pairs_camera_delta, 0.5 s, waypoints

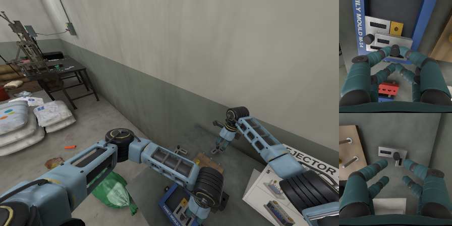R 303 179 643, 0 78 62, 72 -43 55, 26, tips 19 -21 131, 19 21 131, -19 21 131, -19 -21 131. L 103 364 430, 0 79 61, 56 -50 65, 8, tips 19 12 130, 19 -13 130, -19 -5 130, -19 5 130. Base. Camera 623, 0 -78 -62

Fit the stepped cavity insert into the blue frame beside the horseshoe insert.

R: position x=+0 y=+1 z=+1 grip=+1 thumb thumb_x=+0 thumb_y=-1 thumb_z=+0 index index_x=+0 index_y=+1 index_z=+0 middle middle_x=+0 middle_y=+1 middle_z=+0 ring ring_x=+0 ring_y=-1 ring_z=+0 | L: position x=+0 y=+9 z=+7 rotation rx=+0.1 ry=+0.0 rz=+0.1 grip=-8 thumb thumb_x=-1 thumb_y=-28 thumb_z=-17 index index_x=-1 index_y=+43 index_z=-37 middle middle_x=+0 middle_y=+39 middle_z=-35 ring ring_x=+0 ring_y=-38 ring_z=-35 | base forward=+0 left=+0 turn_left=+0.0
